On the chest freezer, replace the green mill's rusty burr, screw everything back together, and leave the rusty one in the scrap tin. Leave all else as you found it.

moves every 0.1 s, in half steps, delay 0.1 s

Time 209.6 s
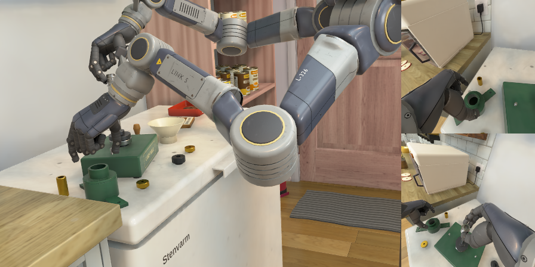C515 R449529507507589455401500484017t515531624i523563626m506562626r490543556l478542551e527517580 L446561460485593533590500543044t515494625i515413626m506457574r490460566l479461559e526545400

hold
hold
R503500503
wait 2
R502498501
Rt502511497
hold
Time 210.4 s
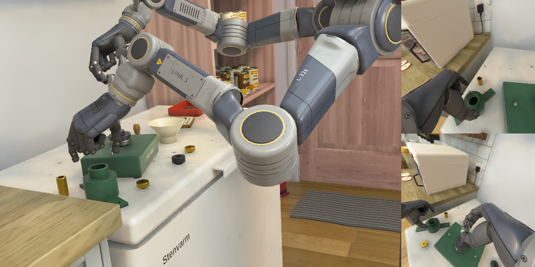C515 R449530507507589455401500484017t515531624i523563626m506562626r490543556l478542551e527517580 L446561460485593533590500543044t515494625i515413626m506457574r490460566l479461559e526545400

Lt500502500i501497500m500500504
Lt500508500i504491500m499495523
Lt500514499i506485499m498472544
Lt500516499i506486499m499448544
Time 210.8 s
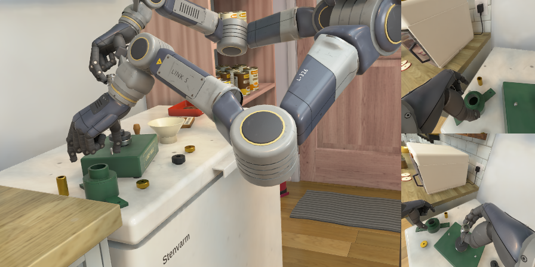C515 R449530507507589455401500484017t516531624i523563626m506562626r490543556l478542551e527517580 L446561460485593533590500543053t515498625i517406626m506456589r490460566l479461559e526545400

Li505491498m500445526
Li503496499m502466507
Lm502483500
hold
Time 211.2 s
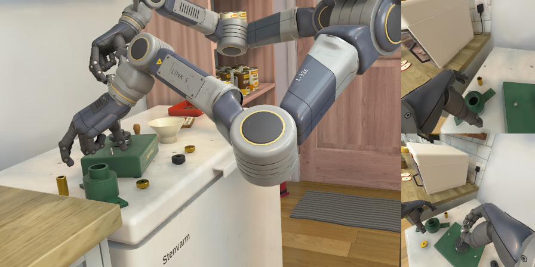C515 R449530507507589455401500484017t516531624i523563626m506562626r490543556l478542551e527517580 L446561460485593533590500543096t515512623i523394624m505399625r490460566l479461559e526545400

hold
Lm500499500
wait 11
Rt500510497i500494498m499494497
R502500501 Lt500488501i500512501m500508500
R503502505 L502500500t500484501i500516501m500512500
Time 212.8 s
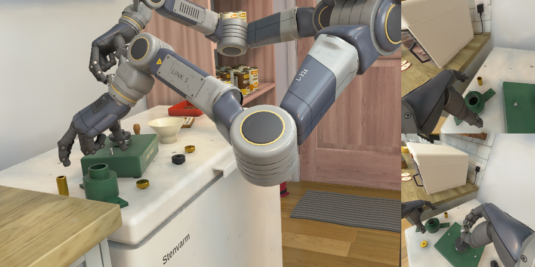C515 R449530507507589455401500484017t516531624i524563626m506562625r490543556l478542551e527517580 L446561460485593533590500543096t515512623i523394624m506394625r490460566l479461559e526545400

R503506505 Lt500486501i500514501m500512500
R503508503t501508498i499497499m500496498 L502500501t499488500i500512500m500512500
R502508501 Lt500494500i500505500m500512500
R502506501 Lt500494500i500504500m500510500
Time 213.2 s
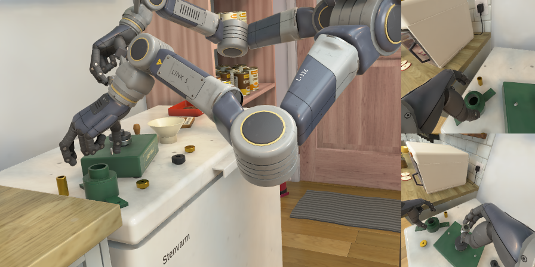C515 R449531508507589455401500484017t515530624i524563625m506561625r490543556l478542551e528518581 L446561460485593533590500543073t515496625i523410626m506406625r490460566l479461559e526545400

R502506501 Lt500496500i500503500m500505500
R502508501 Li500502500m500500499
R502506501 Lt500493500i500504500m500502500r500499498l500500499
Lt500499500i500501500r499500500l501500500
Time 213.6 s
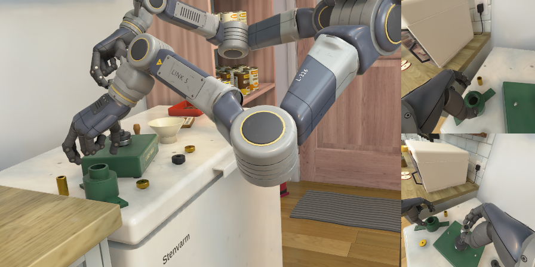C515 R449533508507589455401500484017t515530624i524563625m506561625r490543556l478542551e528520581 L446561460485593533590500543057t515489625i523417625m506417625r490460566l479461559e526545400

Lt500495500i500503500m500505500r500500499l500500499
Lt500503500i501500500m500500501r500500501l500500501
Lm500499500
R502512501 L504508501i500499500
